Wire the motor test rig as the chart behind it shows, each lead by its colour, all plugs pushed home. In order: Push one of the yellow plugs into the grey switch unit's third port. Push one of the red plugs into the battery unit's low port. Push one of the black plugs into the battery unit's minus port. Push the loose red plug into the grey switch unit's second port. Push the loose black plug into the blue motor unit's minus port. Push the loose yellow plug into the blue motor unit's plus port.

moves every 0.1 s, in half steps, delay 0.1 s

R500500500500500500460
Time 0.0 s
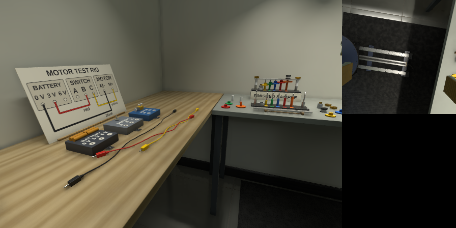C517 R656500405500600500537500593176e646323331

R478500500498506498460
R445502502493514497460
R415504504487522496460
R401506507485526495460
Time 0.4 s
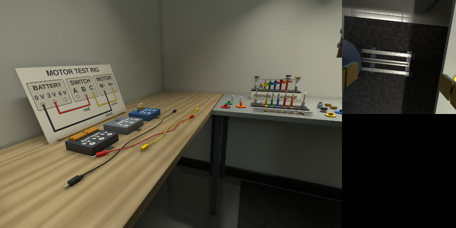C517 R649500405501600497544502590152e643324332

R393508506485528495460
R389512505485528495460
R391516502485528497460
R391518504483528497460
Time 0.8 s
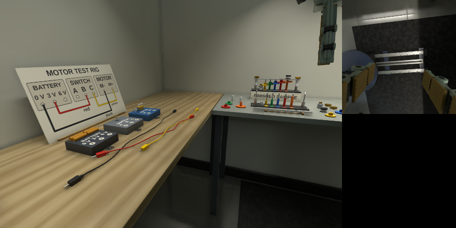C517 R626502406505599485562509578094e629329340

R393518502484528499460
R393520504485528499460
R394522502485528499464
R393524502485528499500
